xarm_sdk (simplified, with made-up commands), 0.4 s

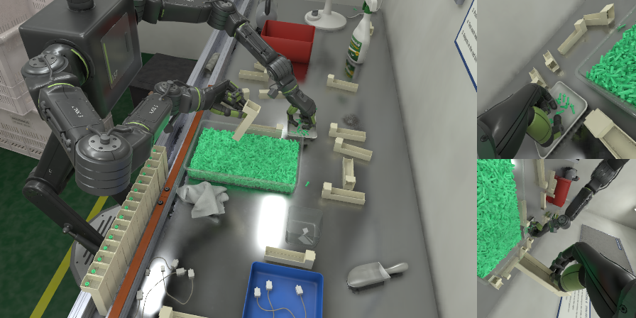R 458 -50 234, 93 0 -36, 0 100 0, 0, tips 15 40 124, 23 53 125, 7 53 125, -10 43 56, -22 42 51. L 614 213 4, 1 0 -100, -97 22 -1, 4, tips 17 -33 106, 18 -61 108, 7 -44 74, -10 -40 66, -21 -39 59. Base. Camera 569 -881 870, -11 71 -69, 98 19 4
right.set_servo_cartesian([458.3, -50.3, 234.1, -179.3, 68.7, -179.3])
right.set_gripper_position(0)
right.move_thumb(14.9, 40.5, 123.6)
right.move_index(23.0, 53.2, 124.5)
right.move_middle(6.6, 52.7, 124.9)
right.move_ring(-9.7, 42.8, 56.1)
right.move_little(-22.2, 42.1, 50.7)
left.set_servo_cartesian([613.9, 212.7, 3.6, -179.7, 0.0, -103.0])
left.set_gripper_position(37)
left.move_thumb(17.5, -33.4, 106.2)
left.move_index(17.9, -61.2, 108.3)
left.move_middle(6.7, -44.0, 74.0)
left.move_ring(-9.6, -40.0, 65.6)
left.move_little(-21.4, -39.3, 59.2)
base.move(0.0, 0.0, 0.0)

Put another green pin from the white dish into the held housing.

right.set_servo_cartesian([458.1, -50.4, 234.2, -179.3, 68.7, -179.3])
right.move_thumb(15.3, 51.6, 119.4)
right.move_index(21.8, 47.2, 122.0)
right.move_middle(6.1, 47.0, 122.2)
right.move_ring(-9.9, 42.1, 55.8)
right.move_little(-21.9, 42.1, 50.5)
left.set_servo_cartesian([614.1, 213.4, -2.2, -179.7, 0.1, -103.0])
left.set_gripper_position(39)
left.move_thumb(18.2, -32.7, 107.0)
left.move_index(17.7, -61.5, 108.0)
left.move_middle(6.6, -43.7, 73.2)
left.move_little(-21.0, -38.5, 58.5)
base.move(0.0, -0.1, 0.0)
